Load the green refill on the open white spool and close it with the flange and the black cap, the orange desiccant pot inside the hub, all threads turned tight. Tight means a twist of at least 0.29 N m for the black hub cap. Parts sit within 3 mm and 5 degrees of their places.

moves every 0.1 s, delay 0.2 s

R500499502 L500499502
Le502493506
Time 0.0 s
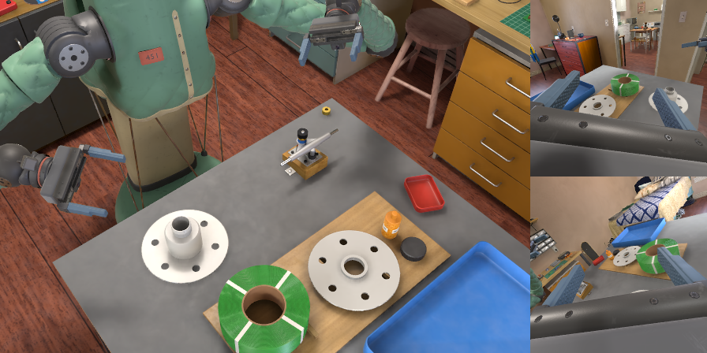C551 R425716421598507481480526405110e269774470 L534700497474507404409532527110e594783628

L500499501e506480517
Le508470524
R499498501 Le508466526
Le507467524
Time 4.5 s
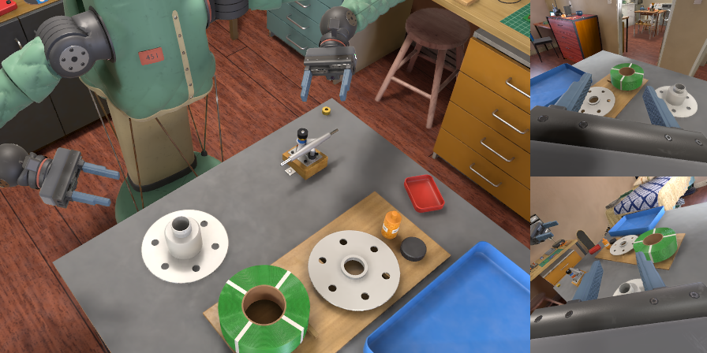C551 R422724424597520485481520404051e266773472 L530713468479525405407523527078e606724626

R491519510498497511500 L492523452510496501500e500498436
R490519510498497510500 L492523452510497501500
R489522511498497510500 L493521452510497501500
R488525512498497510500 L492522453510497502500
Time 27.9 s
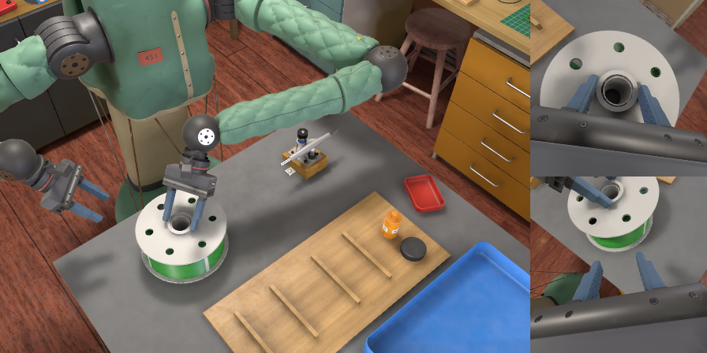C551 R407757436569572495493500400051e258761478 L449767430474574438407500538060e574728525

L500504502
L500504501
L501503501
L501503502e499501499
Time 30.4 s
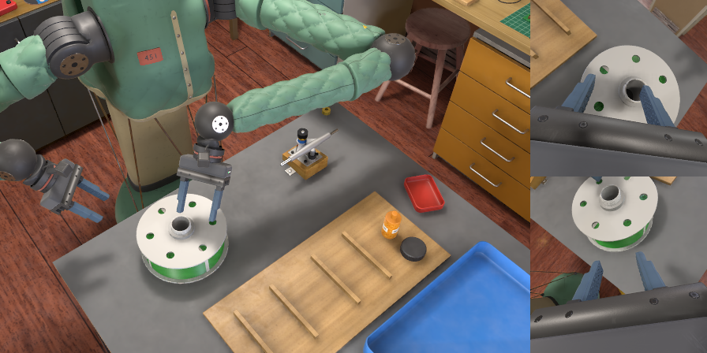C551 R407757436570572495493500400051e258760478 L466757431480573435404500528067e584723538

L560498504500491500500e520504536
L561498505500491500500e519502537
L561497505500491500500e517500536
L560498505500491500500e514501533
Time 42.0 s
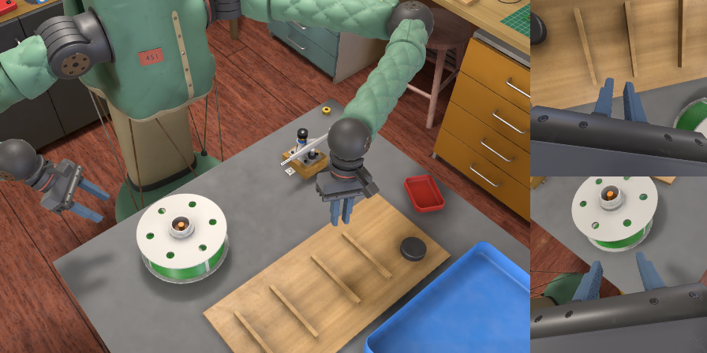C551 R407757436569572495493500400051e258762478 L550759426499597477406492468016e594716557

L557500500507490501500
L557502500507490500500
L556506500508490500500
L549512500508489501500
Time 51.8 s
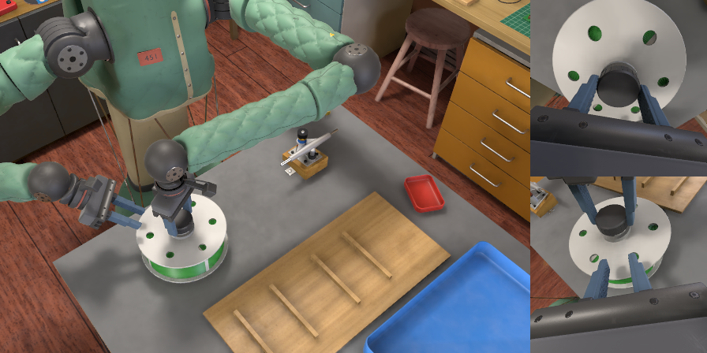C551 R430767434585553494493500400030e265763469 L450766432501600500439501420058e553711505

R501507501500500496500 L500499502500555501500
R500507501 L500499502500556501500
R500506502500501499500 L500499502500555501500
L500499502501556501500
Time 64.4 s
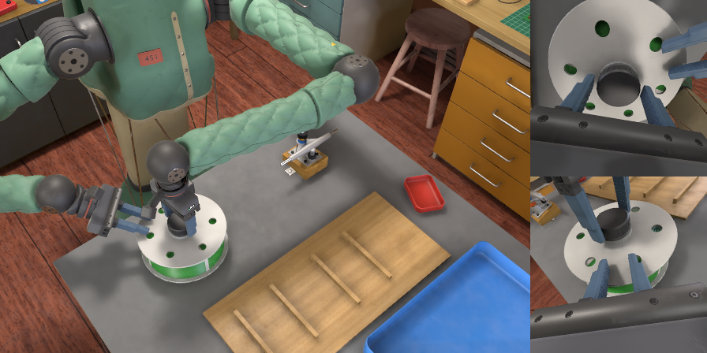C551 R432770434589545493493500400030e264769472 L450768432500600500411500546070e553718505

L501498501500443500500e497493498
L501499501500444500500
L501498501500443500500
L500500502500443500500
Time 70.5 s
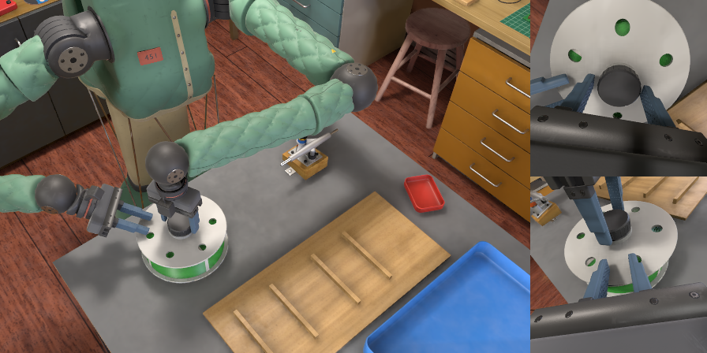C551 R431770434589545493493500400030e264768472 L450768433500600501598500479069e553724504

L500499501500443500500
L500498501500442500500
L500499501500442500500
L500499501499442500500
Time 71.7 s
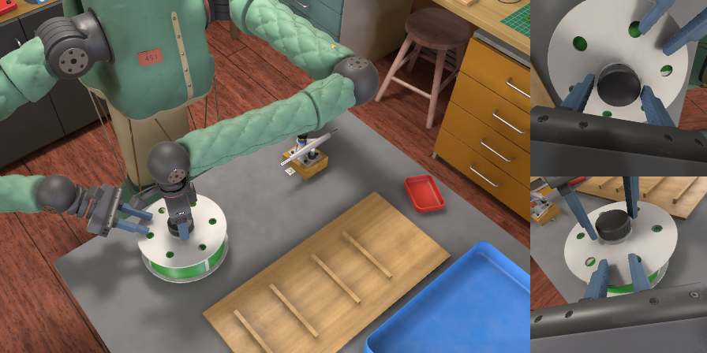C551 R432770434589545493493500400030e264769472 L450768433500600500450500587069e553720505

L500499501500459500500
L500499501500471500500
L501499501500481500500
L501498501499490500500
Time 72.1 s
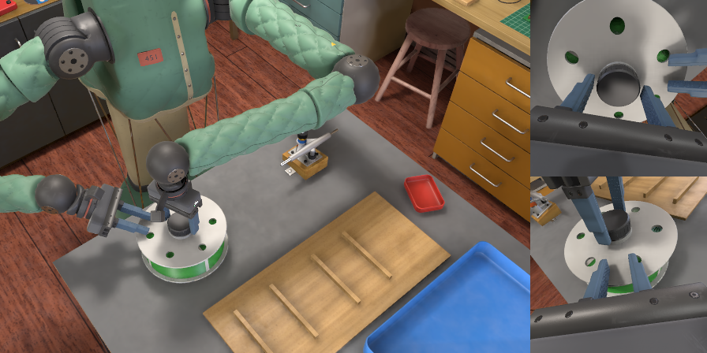C551 R432770434589545493493500400030e264769472 L450768432500600500408500539069e553718505

hold
L500499502500500500500
hold
L500499501500501500485
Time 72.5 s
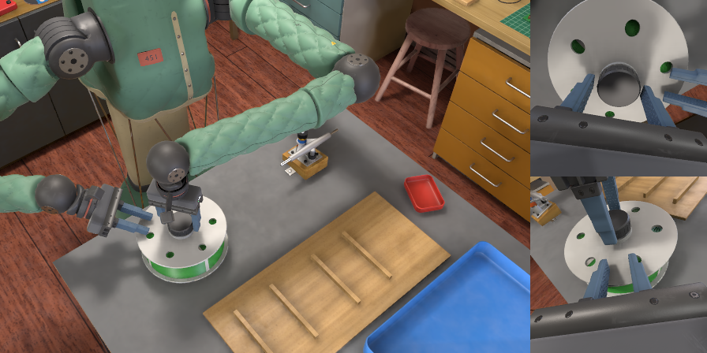C551 R432770434589545493493500400030e264769472 L450768432500600499404500527069e553718505

L500499501500502500500
L500498501500505500500
L500499501500516500500
L500499501500528500500
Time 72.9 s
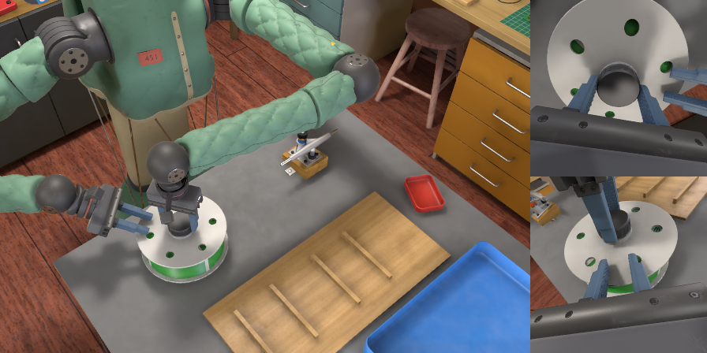C551 R432770434589545493493500400030e264769472 L450768432500600500404500530058e553718505

L500499501500534500500
L500499501500535500500
L500499501500535500500
L500499501500534500500
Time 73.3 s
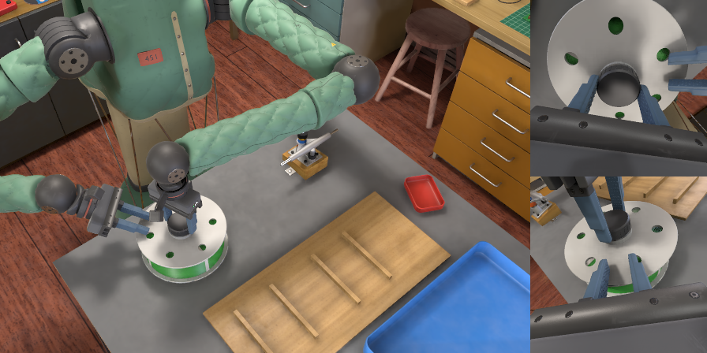C551 R432770434589545493493500400030e264769472 L450768432500600500422500562058e553719505

L500499501500534500500
L500499501500535500500e499501499
L500499501500535500500
L500499501500535500500
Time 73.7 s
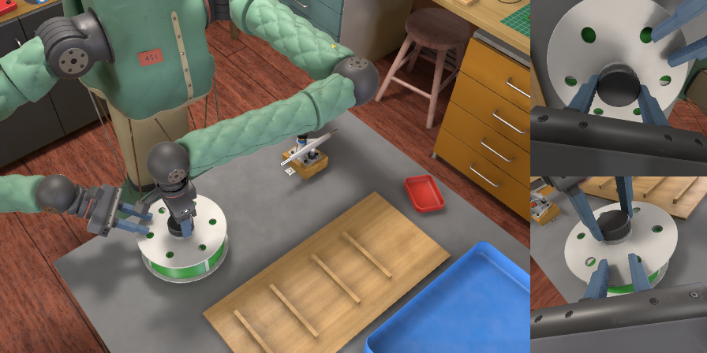C551 R432770434589545493493500400030e264769472 L450768432500600500465500594058e553720505

L500499501500535500500
L500499501500535500500
L500498501500535500500
L500498501500534500500
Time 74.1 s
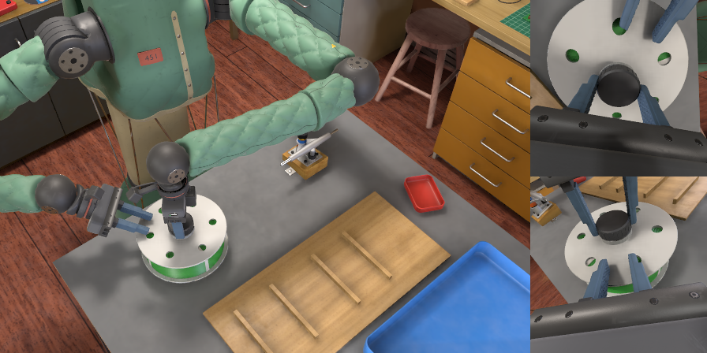C551 R432770434589545493493500400030e264769472 L450768432500600500514500599058e553721505

L500498501500534500500
L500498501500535500500
L500498501500535500500
L500498502500534500500
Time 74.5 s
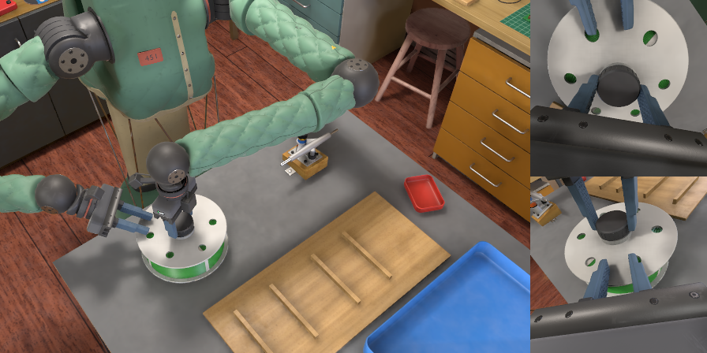C551 R432770434589545493493500400030e264769472 L450768432500600500553500585058e553722505

R500499501500500500500 L501499502500496500500
hold
hold
R500499502
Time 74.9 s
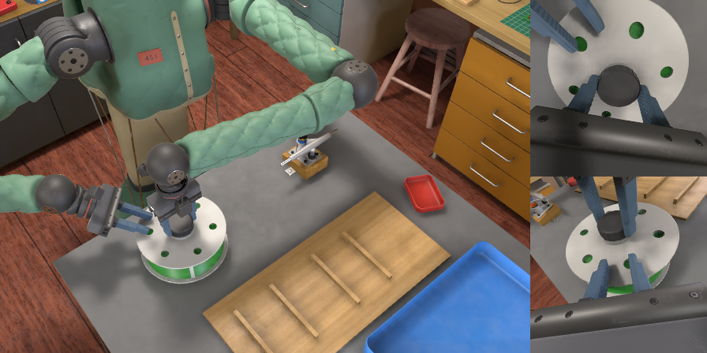C551 R432770434590544493493500400030e264769472 L450768432500600500565500576058e553722505

hold
hold
R500502502 L501499501500502500500
R500505502 L500499501500504500500
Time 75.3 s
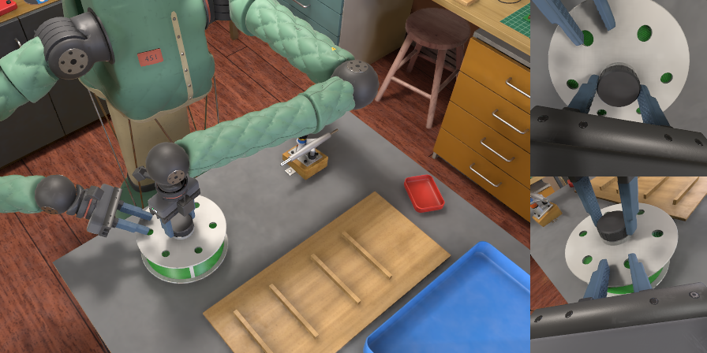C551 R432770434589545493493500400030e264769472 L450768432500600500565500576058e553722505

L500499501500507500500
R500506501 L501499501500511500500
L501499501500518500500
L501499501500523500500
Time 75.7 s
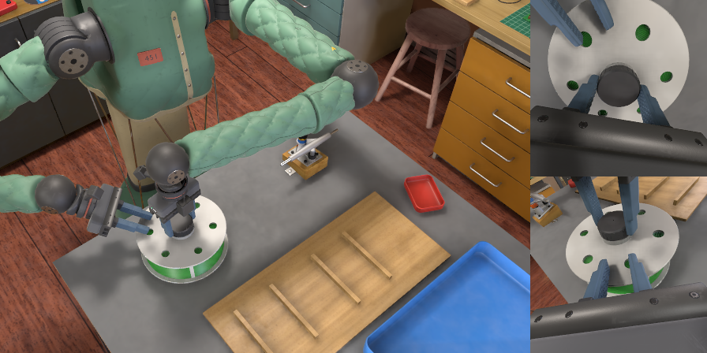C551 R432770434590544493493500400030e264769473 L450768432500600500572500569058e553722504

L501499501500518500500
L500499502
hold
hold
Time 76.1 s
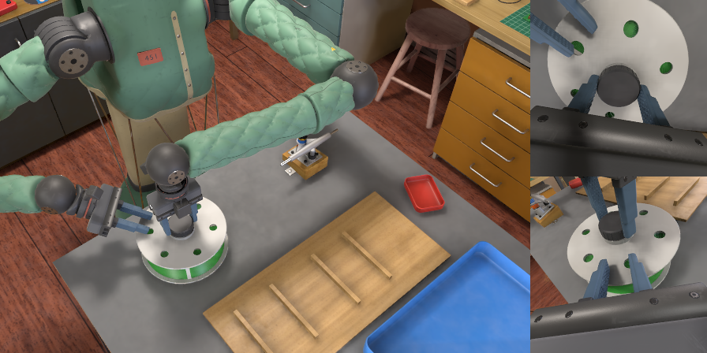C551 R432770435590543494493500400030e264770473 L450768432500600500585500553058e553723504

L500499501500500500500
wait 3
L500499502500503500522
L500499503500506500500
L500499503500508500500
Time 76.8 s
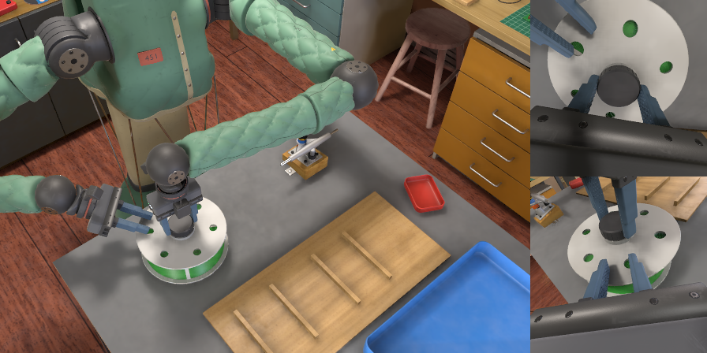C551 R432770435590543494493500400030e264770473 L450768432500600500586500552069e553723504

R500505500 L500497502500506500500
R500501500 L500493501500504500500
R500495500 L500487501
R498484501 L500477501
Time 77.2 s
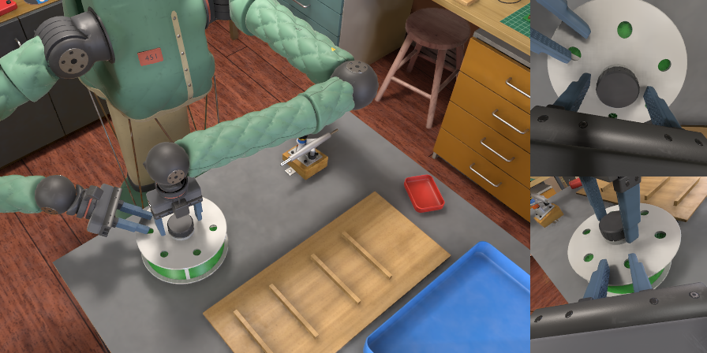C551 R432770434590543494493500400030e264770473 L450768432500600501589500545080e553722504

R494473503 L501468502
R485472504e494497507 L501466503
R477478505e496520518 L500469503
R473484504e499539524 L499476502
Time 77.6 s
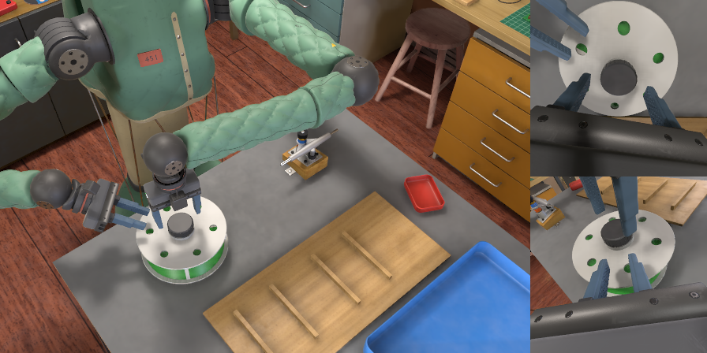C551 R427761435589545493493500400030e262765473 L450756432500600500589500545080e552716505

R472487502e499536525 L500480500
R473489502 L501485500
R480491503
R488494503 L501497502
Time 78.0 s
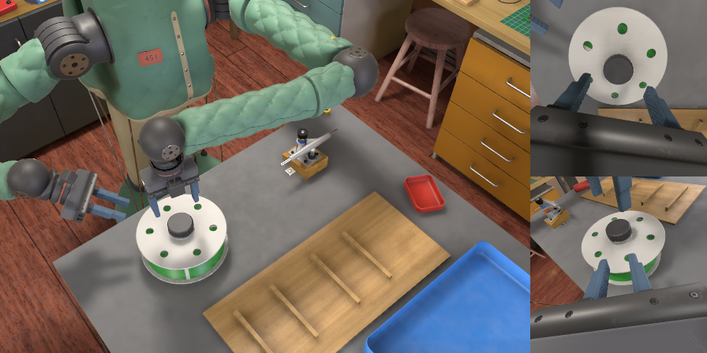C551 R416756435589545493493500400030e261779483 L450748432500600500589500545080e552712505

R495496501
hold
R500499501
hold
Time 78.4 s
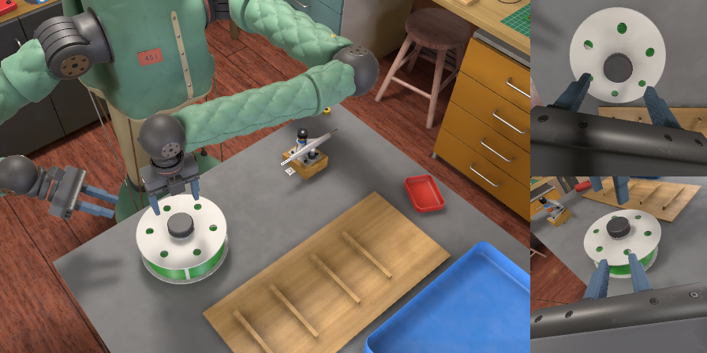C551 R414755435589545493493500400030e261782486 L450748432500600500589500545080e552712505

R500499502 L500499502
hold
hold
hold
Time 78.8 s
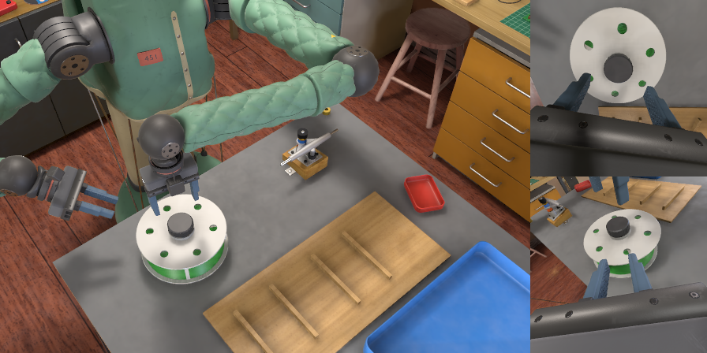C551 R414755436589545493493500400030e261782486 L450748432500600500589500545080e552712505

hold
hold
hold
hold
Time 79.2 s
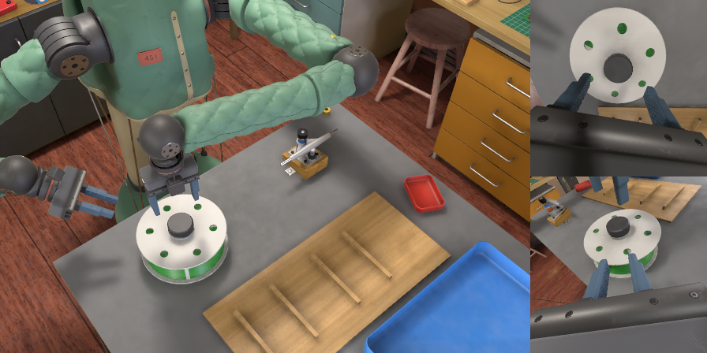C551 R414755435589545493493500400030e261782486 L450748432500600500589500545080e552712505

done
